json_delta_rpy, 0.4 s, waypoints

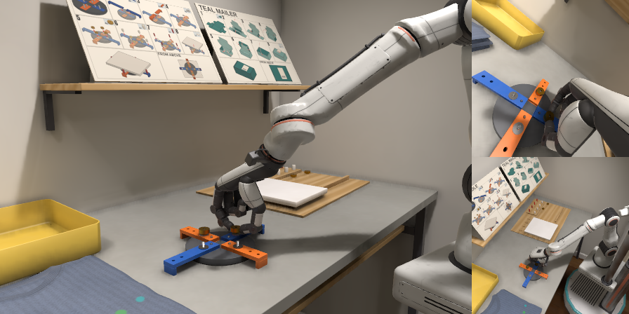R 437 420 26, -1 0 -100, 97 23 -1, 8, tips 22 45 155, 27 85 156, 9 63 99, -14 59 88, -31 58 79. Base. Camera -263 913 358, 81 -56 -18, -57 -82 0

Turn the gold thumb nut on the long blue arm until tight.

{"arm": {"position": {"x": -0.1, "y": 0.6, "z": -0.2}, "grip": 0.11, "thumb": {"thumb_x": -0.1, "thumb_y": -4.7, "thumb_z": -0.2}, "index": {"index_x": 0.6, "index_y": 4.5, "index_z": -0.2}, "middle": {"middle_x": 0.0, "middle_y": 0.0, "middle_z": -0.3}, "ring": {"ring_x": -0.1, "ring_y": 0.0, "ring_z": -0.2}, "little": {"little_x": 0.4, "little_y": 0.1, "little_z": -0.1}}, "base": {"forward": -0.1, "left": 0.1, "turn_left": 0.0}}
